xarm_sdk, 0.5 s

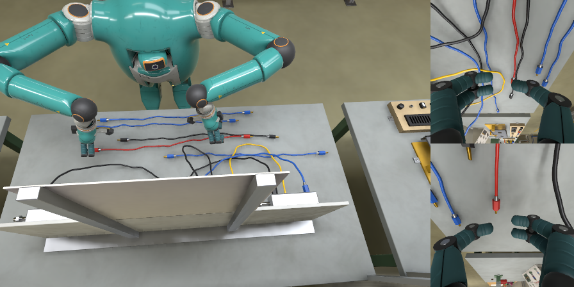R 457 -238 74, 4 -32 -95, 99 11 1, 27, tips 0 -22 130, 12 22 131, -12 22 131. L 445 258 106, 4 33 -94, -99 12 0, 27, tips 0 23 129, 12 -22 130, -12 -21 130. Base. Camera 885 182 931, -43 6 -90, 7 100 3
right.set_servo_cartesian([456.8, -237.9, 73.8, 179.5, 19.0, 96.2])
right.set_gripper_position(183)
right.move_thumb(0.0, -22.5, 129.7)
right.move_index(11.5, 21.9, 130.6)
right.move_middle(-11.5, 21.6, 130.7)
left.set_servo_cartesian([444.8, 257.5, 106.0, -179.9, 19.6, -97.0])
left.set_gripper_position(185)
left.move_thumb(0.0, 22.8, 129.4)
left.move_index(11.5, -21.9, 130.3)
left.move_middle(-11.5, -21.4, 130.4)
base.move(0.0, 0.0, 0.0)

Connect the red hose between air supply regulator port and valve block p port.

right.set_servo_cartesian([444.1, -235.3, 56.6, 179.3, 19.5, 89.8])
right.set_gripper_position(181)
right.move_thumb(0.0, -22.5, 129.6)
right.move_index(11.5, 22.0, 130.5)
right.move_middle(-11.5, 21.7, 130.6)
left.set_servo_cartesian([421.3, 278.7, 61.5, -179.8, 19.6, -84.2])
left.set_gripper_position(183)
left.move_thumb(0.0, 22.9, 129.3)
left.move_index(11.5, -22.0, 130.2)
left.move_middle(-11.5, -21.5, 130.3)
base.move(0.1, 0.0, 0.0)
